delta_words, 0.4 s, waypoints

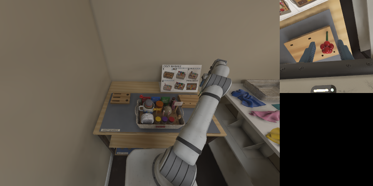R 596 556 659, 3 100 8, 96 -1 -27, 53. Base. Camera 748, 0 70 71, 100 0 0

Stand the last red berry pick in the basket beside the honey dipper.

R near 1 close 50 B500500500
